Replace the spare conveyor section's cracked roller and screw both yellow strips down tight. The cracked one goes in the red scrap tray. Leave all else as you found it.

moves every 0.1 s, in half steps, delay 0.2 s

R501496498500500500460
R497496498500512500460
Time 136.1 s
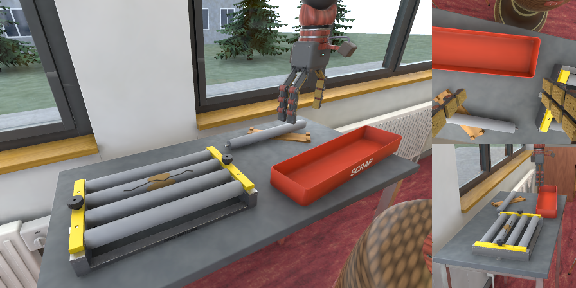C527 R556554393500600499426500433132e579418316

R490498497502532501460
R476498495502560501500
R461496492502586501460
R448496490502602501460
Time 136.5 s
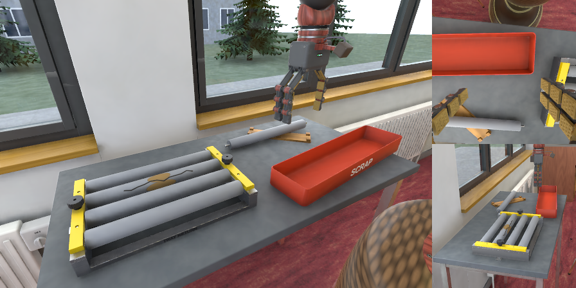C527 R554554393500600500415500447124e579418316

R435496488502606501460
R428498488499604502460
R426498487498602503460
R428498488500600503461
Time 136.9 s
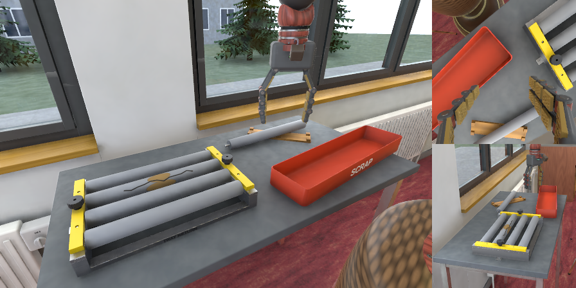C527 R540554391501600500404501529085e574419317

R425496489500602503500
R423502487500604503500
R426516490500606503500
R432536489500606503500
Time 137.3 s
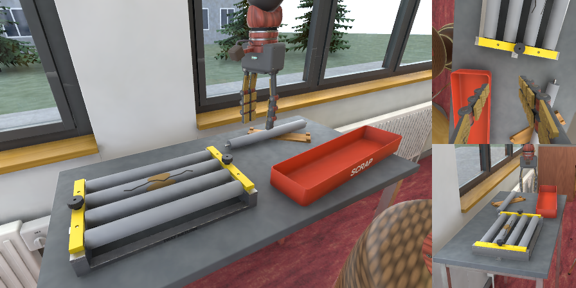C527 R523554389501600500452500588048e567420319

R441550490499608504500
R451556493499610504500
R466546496500596503500
R479532495500570503500
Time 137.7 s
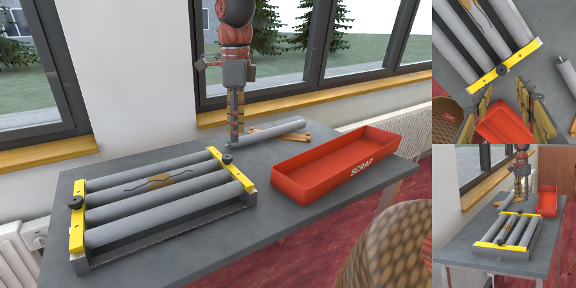C527 R510563388501600500521500598046e560424324

R491514499500540503500
R501502498502516501500
R503496500
hold
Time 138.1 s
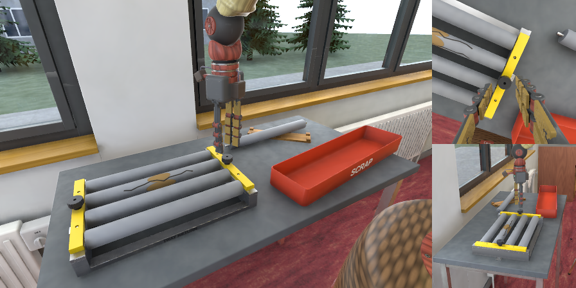C527 R506569387500600500561500579046e555428328

hold
hold
hold
R506494499
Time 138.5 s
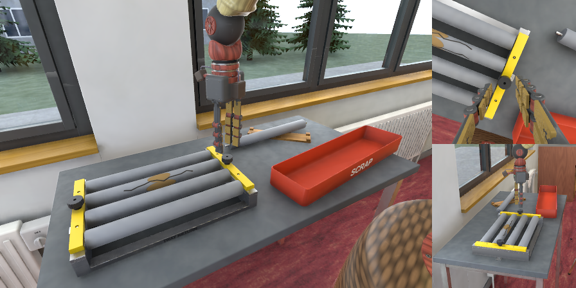C527 R506569387500600500562499579046e555428328

hold
hold
hold
R503500500
R503506500
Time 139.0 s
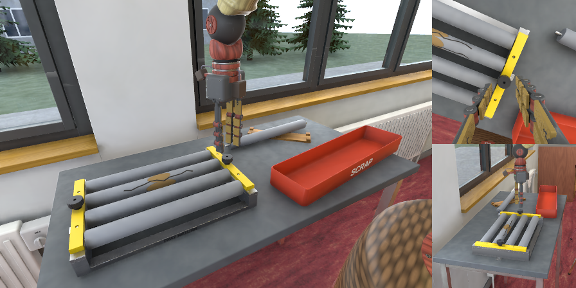C527 R506569387500600501561499579046e555428327

R506516499
R506530499499500502500
R504538498
R503534500
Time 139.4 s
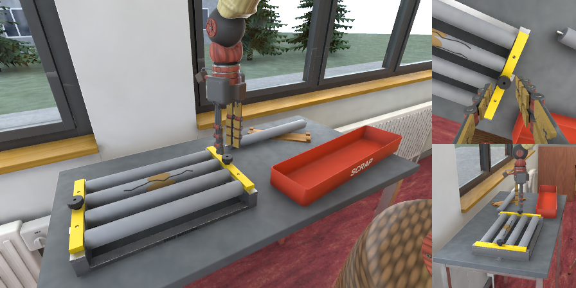C527 R507572387500600500561500579046e554429329

R503526500500500500474
R503516500
R503510500
hold
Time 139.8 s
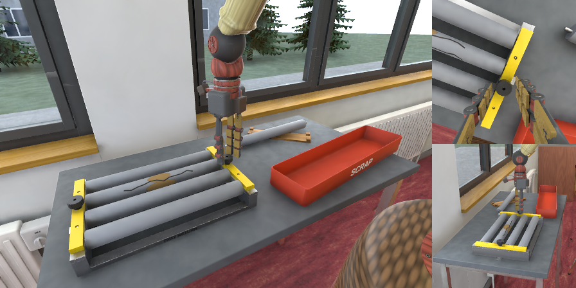C527 R507579387500600499561500579046e552432332

hold
hold
hold
hold
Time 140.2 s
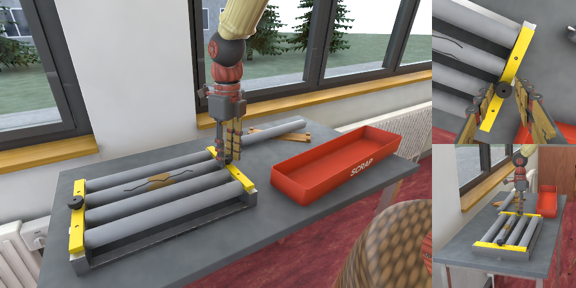C527 R507580387500600500561500579039e551433333

hold
R503498500500452500500
R503496500500402500500
R503496500503382500490
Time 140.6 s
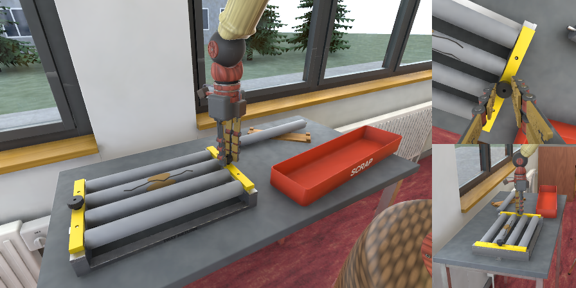C527 R507581387500600500561500579027e551433333

R503496500503380500500
R503496500501380498500
R503496500501380498500
R503496500502380501500
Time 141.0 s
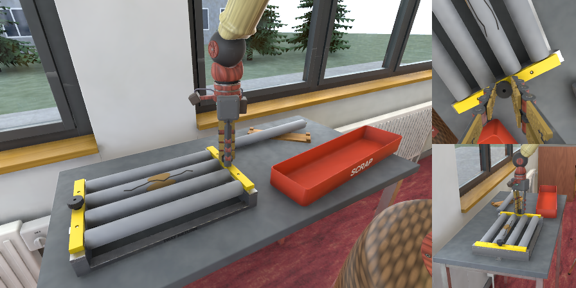C527 R507580387500600500485500599027e551433333

R503496500500382500500
R503496500501382498500
R501496498503380500500
R501496498500380500500
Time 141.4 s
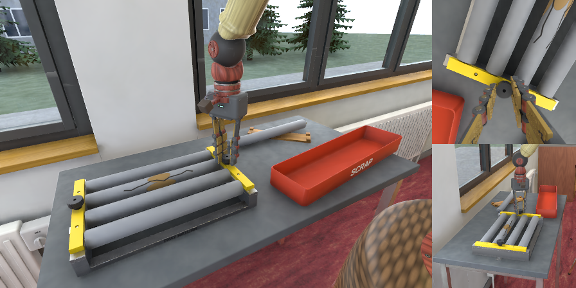C527 R507580387500600500413500550027e551433333

R503496500500382500500
R504496498501382498500
R504496498501380498500
R504496498501380498500
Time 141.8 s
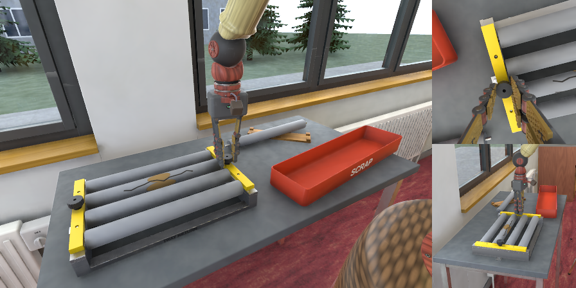C527 R507580387500600500411500454027e552433333

R504496498501380498500
R504496498501380498500
R504496498503380500500
R504496498503382500500
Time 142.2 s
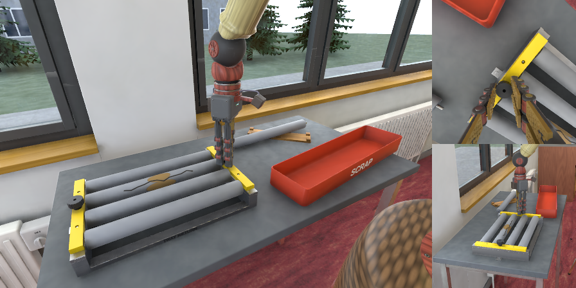C527 R507580387499600499482499402027e552433333

R504496498503382500500
R504496498503380500500
R504496498503380500500
R504496498503380500500
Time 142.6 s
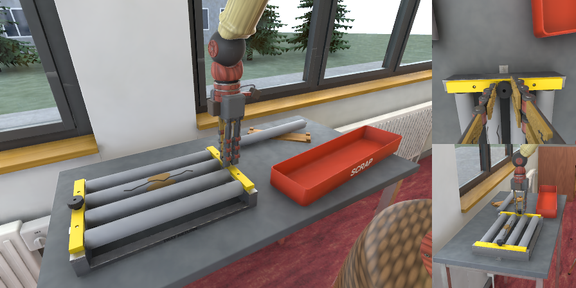C527 R507580387500600499556499417027e551433333

R503496500503380500510
R503496500502380501500
R503496500502390501500
R503496500502432501500
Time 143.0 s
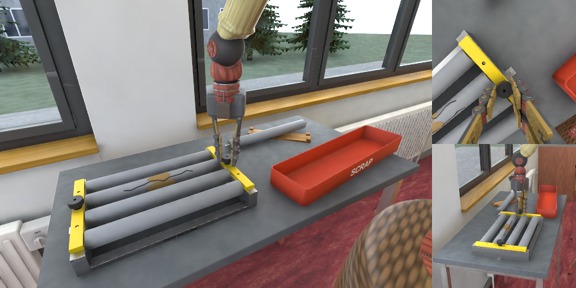C527 R507580387500600499600500504027e551433333

R503496500502474501500
hold
R503498500
hold
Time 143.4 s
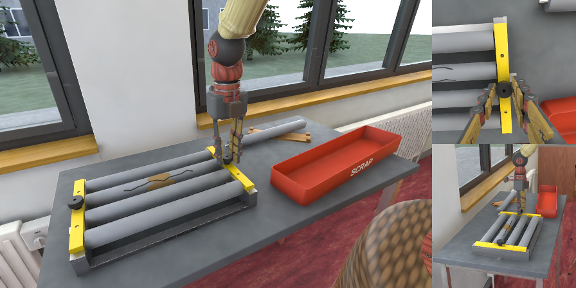C527 R507580387500600500589500545035e551432332

hold
hold
R503496500500550500500
R503496500500600500500
R501496498499618502500
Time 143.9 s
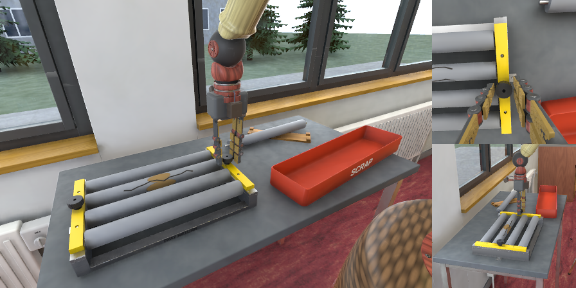C527 R507580387500600500595500532037e551432332

R501496498499620502500
R503496500500620500500
R503496500500620500500
R503498500499620502500
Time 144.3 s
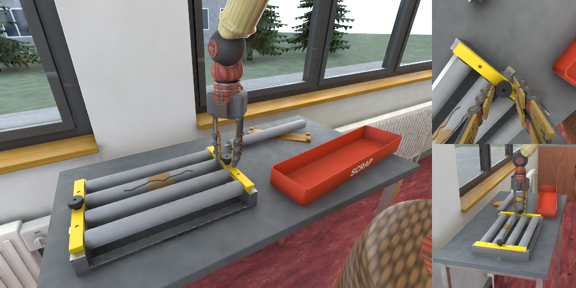C527 R507580387500600500584500446037e551432332

R503498500499618502500
R503498500500618500500
R503496500500620500500
R503496500499620502500
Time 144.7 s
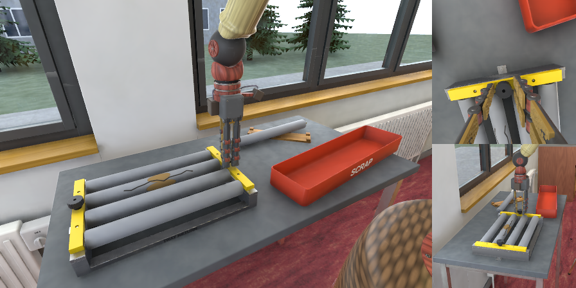C527 R507580387500600500521500402037e552432333

R503496500499618502500
R503498500500618500500
R501498498500620500500
R501496498499620502500
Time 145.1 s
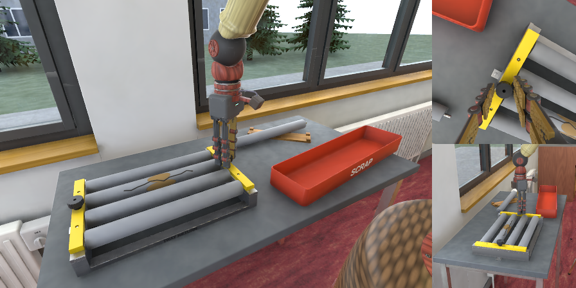C527 R507580387500600500428500430037e552432332

R503496500499618502500
R503496500500618500500
R503498500500620500500
R503498500499620502500
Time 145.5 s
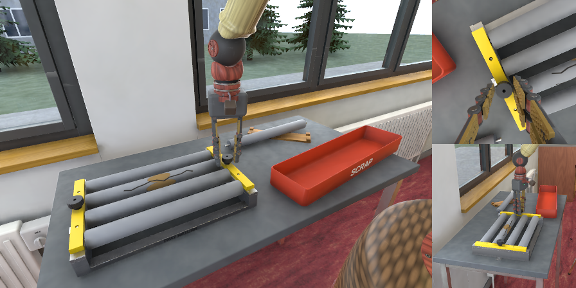C527 R507580387500600500401500513037e551432332

R503498500500620503500
R503496500502618501500
R501496498500618500500
R501496498499620502500
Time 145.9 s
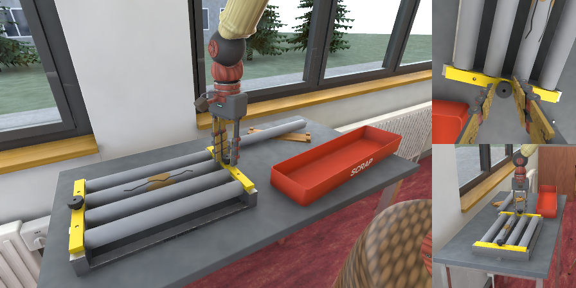C527 R507580387500600500439500579037e552432332

R503498500499620502483
R503498500499618502500
R503496500500610500500
R503496500500570500500
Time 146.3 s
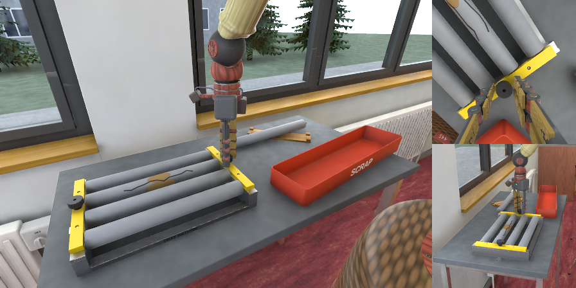C527 R507580387500600500524500597037e552432332

hold
hold
hold
hold
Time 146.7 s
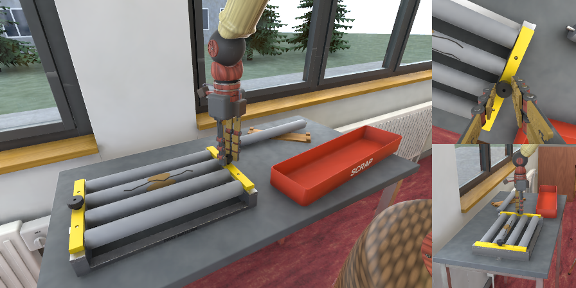C527 R507580387500600500562500579028e552432332

hold
R503496500500452500500
R503496500500402500490
R503496500500382500500
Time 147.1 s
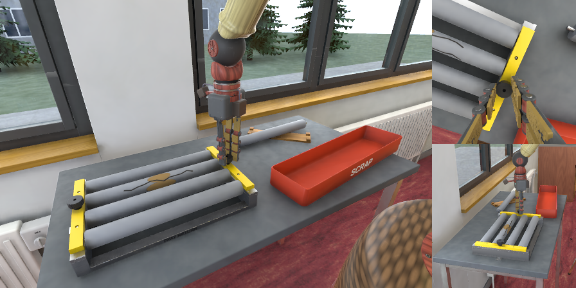C527 R507580387500600500550500587027e551432332

R503496500502380501500
R503496500503380500500
R503496500501382498500
R501496498501382498500
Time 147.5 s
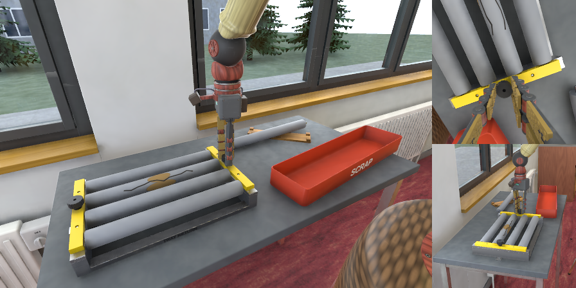C527 R507580387500600500463500593027e552432332

R501496498502380501500
R501496498500380500500
R501496498500380500500
R501496498500380500500
